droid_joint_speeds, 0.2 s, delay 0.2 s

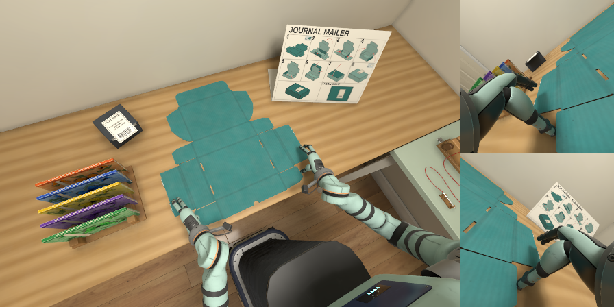R joints 8 25 -28 123 0 -89 91, 455 -209 28, 40 -3 -92, 84 -38 38, 81, tips 10 -8 104, 18 89 104, 3 90 105. L joints -1 17 -10 124 2 -74 67, 454 273 28, 39 3 -92, -85 -38 -37, 81, tips 7 7 104, 18 -89 104, 3 -90 105. Torso joints 247. Base. Camera 345 229 774, 30 -22 -93, -41 -91 9

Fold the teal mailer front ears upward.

[-0.10, 0.11, 0.04, 0.08, 0.02, 0.06, 0.01, 0.00, 0.006, -0.004, -0.002, 0.000, 0.000, 0.000, 0.000, 0.000, 0.000, -0.06, -0.07, -0.09, 0.06, -0.11, -0.03, 0.03, 0.00, 0.009, 0.003, -0.001, 0.000, 0.000, 0.000, 0.000, 0.000, 0.000, 0.001, 0.000, 0.000, 0.00]
